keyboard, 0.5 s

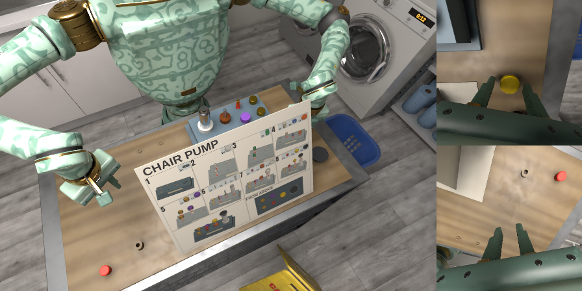R -288 575 194, 0 100 0, -54 0 -84, 27. L 248 690 438, 0 100 0, 99 0 16, 54. Base. Camera 729, -3 87 49, 100 3 0

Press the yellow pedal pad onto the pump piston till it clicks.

L> f3 w1 x28
